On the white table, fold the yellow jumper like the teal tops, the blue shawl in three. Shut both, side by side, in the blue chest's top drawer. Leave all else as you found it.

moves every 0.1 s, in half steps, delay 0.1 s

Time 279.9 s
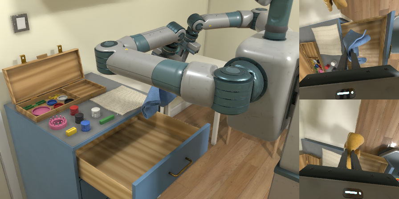C527 R536642624473594521574534442014e637577627 L508640564476595518575531441013e466582490

hold
hold
hold
hold
hold
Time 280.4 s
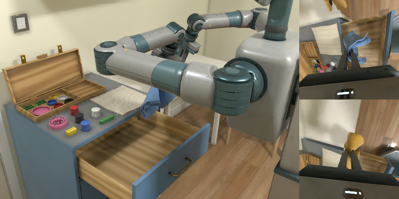C527 R536642623474594521574534442014e637577626 L507640563476595519575531441013e465582489

hold
hold
hold
hold
hold
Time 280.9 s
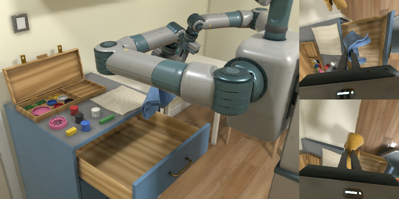C527 R536642623474594521574534442014e637577626 L507640563476595519575531441013e465582489

hold
hold
hold
hold
hold
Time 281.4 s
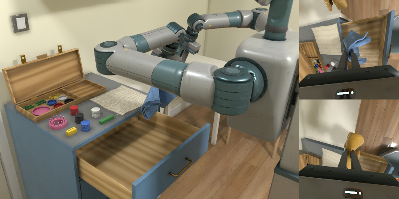C527 R536642623474594521574534442014e637577626 L507640563476595519575531441013e465582489

hold
hold
hold
hold
hold
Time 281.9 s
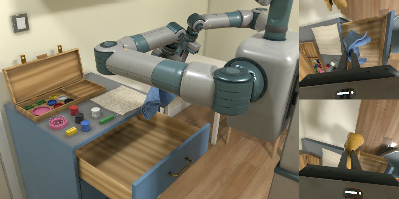C527 R536642623474594521574534442014e637577626 L507640563476595519575531441013e465582489

hold
hold
hold
hold
hold
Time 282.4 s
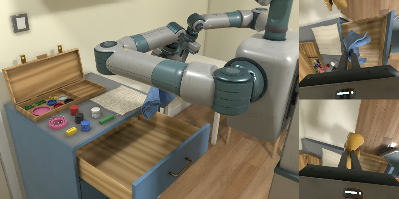C527 R536642623474594521574534442014e637577626 L507640563476595519575531441013e465582489

hold
hold
hold
hold
hold
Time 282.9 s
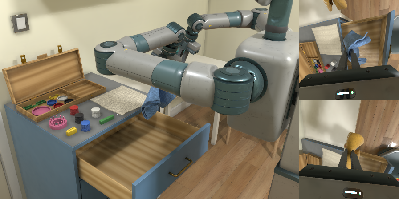C527 R536642623474594521574534442014e637577626 L507640563476595519575531441013e465582489

hold
hold
hold
hold
hold
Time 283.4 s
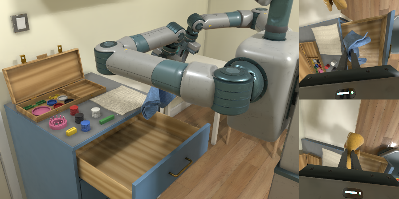C527 R536642623474594521574534442014e637577626 L507640563476595519575531441013e465582489

hold
hold
hold
R498498484500496500500 L493498485
R494498469500492500500 L484498470499500498500
R487498449502486499500 L471500451498500497500
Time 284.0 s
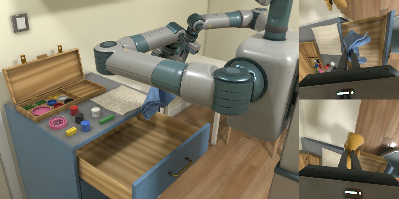C527 R536642621473594521575534443014e636577627 L506640561476595519575531441013e464582487

R480498434500482497500 L463500437496500495500
R479498425500480497500 L457500430496500495500
R477500423500478497500 L454500426496500495500
R477500423500478497500 L456502428
R476500425499478498500e448496498 L456502428496500495500
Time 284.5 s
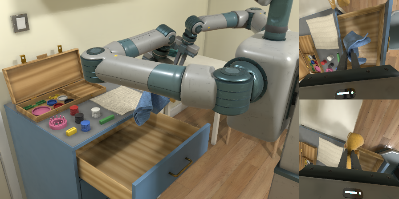C527 R531642606472595517583532455014e628577627 L497640547479596517576527441013e455583472

R473500424499478498500e448490498 L456502428
R473502424499478498500e443492496 L456500428496500495500
R471502426500478497500 L456500428496500495500
R471502426500478497500 L454500429496500495500
R469502425500476497500 L455502431496500495500
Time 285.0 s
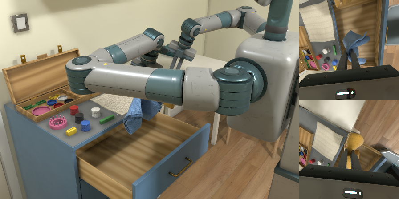C527 R525643590472595512590530469013e615575626 L486641531482597515576523440013e448584454

R467502427500476497500 L455502431
R464502426499474498500 L455500431496500498500
R464504426498472501500 L454500429
R464504426498470501500 L452500431
R464506426498470501500e436502484 L454502432499500498500e492498409
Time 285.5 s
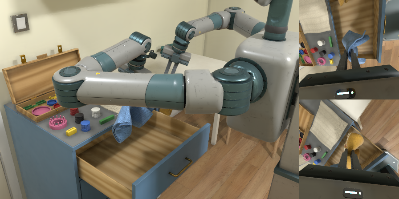C527 R516644574471596506595529488013e601576624 L476641516484598513577521439013e445585434

R461506426500470500500 L454502432
R461506426498470501500 L454502432499500498500
R461508426500468503500 L454502432
R461508426500468503500 L454502432
R460510427498468501500 L454502432497500500500
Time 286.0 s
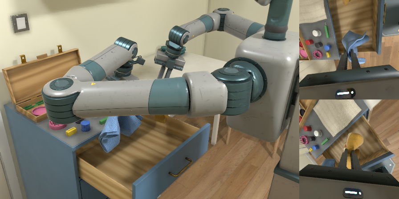C527 R507646557470595499595530510013e586577619 L465642501485598512577519439013e446585414

R458510428498470501500 L455502434
R458510428498470501500e437506469 L453500435499500498500
R458510428500470503500 L455500436e518498419
R458512431500470503500 L455500434499500498500
R456512432500470503500 L456500435
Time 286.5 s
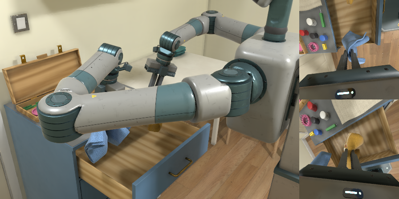C527 R497649541471595491590530531013e572578612 L454643486486598511577518439013e449585395

R458514434498470501500 L456502435
R458516434498470501500 L456502435
R455516434498470504500 L455502431
R454520432497472505500 L453502428
R454522432497472505500 L453502425
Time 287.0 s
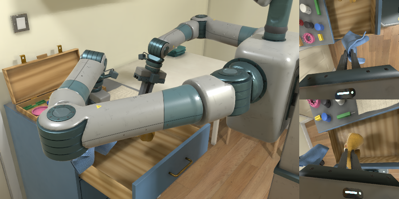C527 R487653526473595483580532550013e559583603 L443644471486598511577518438013e456585379

R454526432497472505500 L454502426
R455528434497472505500 L456502428
R456532435497472505500 L456502432
R458534441497472505500 L461502439
R460536447497474505500 L465502446
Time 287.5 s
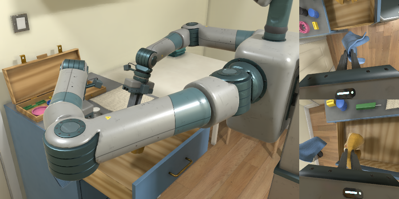C527 R476661511475594475567535566013e548590592 L433645455487598511577517438013e463585365

R465540453497476505500 L471504457
R470544460497482505500 L477504467
R476554463497488505500 L482504474
R479560468495494504500 L485504478
R480570472495498504500 L491506482
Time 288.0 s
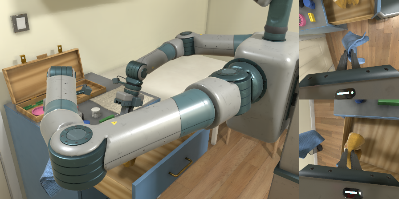C527 R469672502476592469557539572013e543599584 L427647447486598511577518439013e467584361

R484574477497500505500 L492506486
R488568482497500505500 L495506491
R494552489 L499504496
R498530494
hold
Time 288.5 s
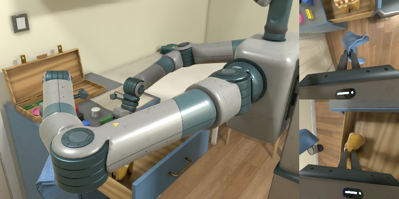C527 R466686498474591467556542571013e542609580 L425649445486598511577518439013e468585359

hold
hold
hold
hold
R504498502 L504496502
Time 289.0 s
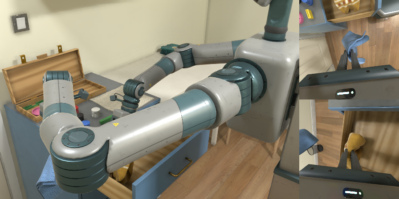C527 R466686498474591467556542571013e542610580 L425649445486598511577518439013e468585359

L505496503
R502498503
hold
hold
hold
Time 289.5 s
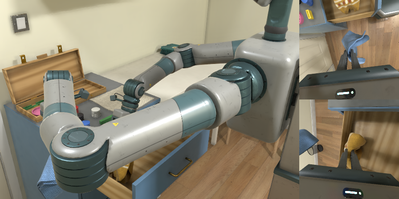C527 R466687498474591467556542571013e542610580 L425649445486598511577518439013e468585360

hold
hold
hold
hold
hold
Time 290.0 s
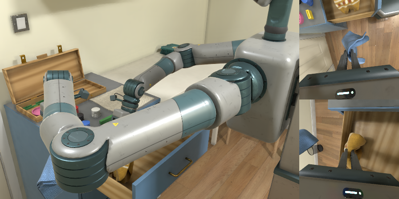C527 R466687498474591467556542571013e542610580 L425649445486598511577518439013e468585360

hold
hold
hold
hold
hold
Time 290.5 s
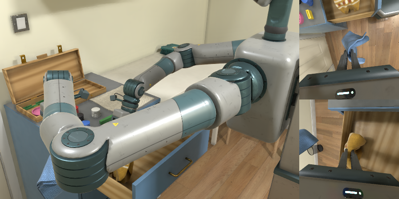C527 R466687498474591467556542571013e542610580 L425649445486598511577518439013e468585360

hold
hold
hold
hold
hold
hold
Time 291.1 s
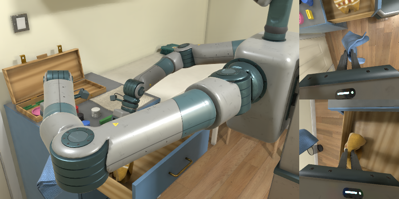C527 R466687498474591467556542571013e542610580 L425649445486598511577518439013e468585360

R505504503498500501500
R511510507497500502500
R516520513495500504500
R517526518495500507500
R519530521495498507500
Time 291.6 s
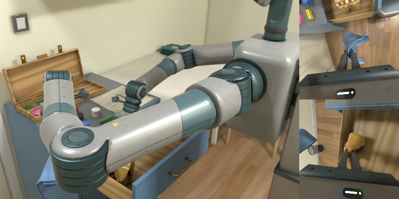C527 R467690500472590466556544570013e545613583 L425649445486598511577518439013e468585360

R522530521494498505500
R521528524494500505500
R521528524494500505500
R521526524
R521522524497500505500
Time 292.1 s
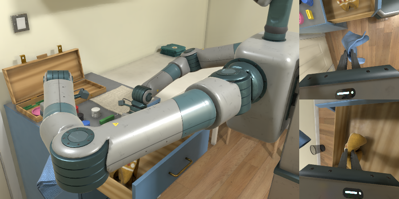C527 R472697505470587462554549568013e552619588 L425649446486598511577518439013e468585360

R523520525495500504500
R523520525494500505500
R525520528e530510522
R525518528495498504500
R525518528495498504500
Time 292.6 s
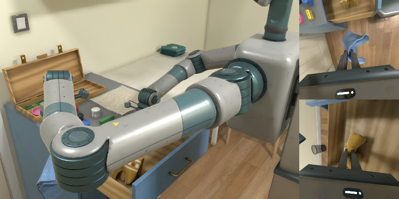C527 R476701511467585459553552567013e558622593 L425649446486598511577518439013e468585360

R525518528
R526516530495500504500
R528514532
R528514532497500505500
R528512529497500505500
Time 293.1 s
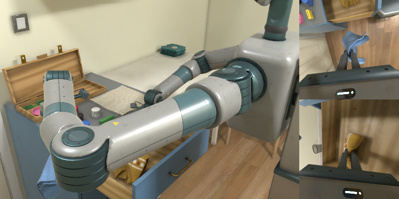C527 R482706518465583457552556565013e568624599 L425649445486598511577518439013e468584360

R528512529
R528510532497500502500
R526510530
R528510532
R526510530
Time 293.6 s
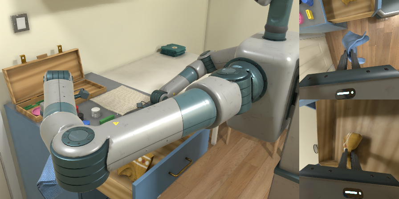C527 R487709525464582455551558564013e576626604 L425649445486598511577518439013e468584360

R528510532
R526510530
R528508532
R528508532
R528508532
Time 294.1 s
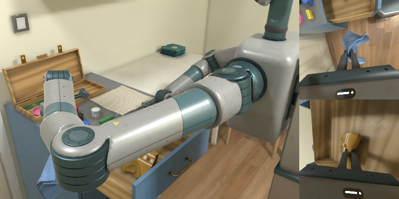C527 R493711532464582455551558564013e583625607 L425649445486598511577518439013e468584360

R528506532
R528506532
R528504532
R528506532
R524504527e521490514
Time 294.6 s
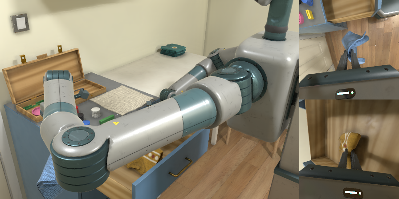C527 R499713539464582455551558564013e590625611 L425649445486598511577518439013e468584360

R519502521
hold
R507498505
hold
R503498500
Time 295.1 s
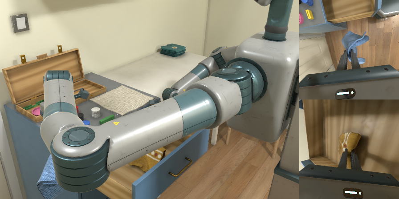C527 R501714542464582455551558564013e592624612 L425649445486598511577518439013e468585360

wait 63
R507500505
R512502511502500499500
R518506519505500496500
R523508525506498495500
R524508530508498494500
R526510533508500494500
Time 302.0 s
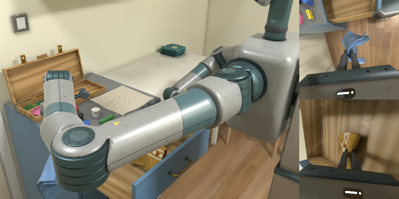C527 R504715546466584457552555566013e594622613 L425649445486598511577518439013e468585360

R526510530509500493500
R526510530509500493500
R526508530509498493500
R526508530509498493500
R526508530511498491500
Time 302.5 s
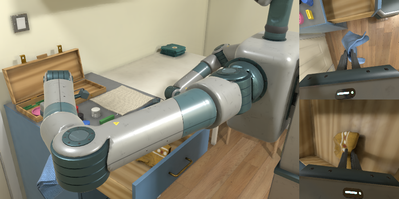C527 R509718553471588463555547569013e595620615 L425649445486598511577518439013e468585360

R526510530514500489500
R526510530517500489500
R526510530517500489500
R526508530516498488500
R526508530516498488500
